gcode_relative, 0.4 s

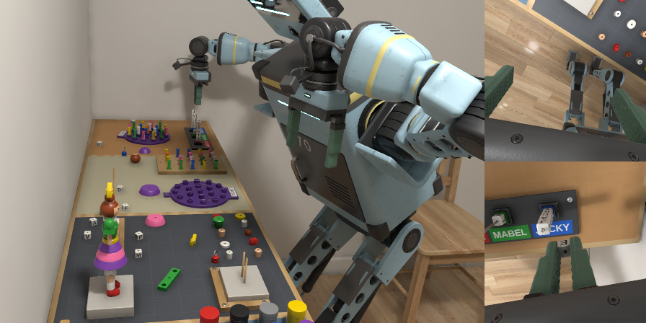R 87 -737 118, -1 -1 -100, -19 -98 1, 13. L 321 244 280, 0 0 -100, 0 -100 0, 110. Base. Camera 892 926 576, -49 -80 -35, -86 50 8

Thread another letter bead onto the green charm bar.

T1 G91 G1 X36.3 Y72.1 Z10.6 A0.1 B0.0 C-5.2 S6.9
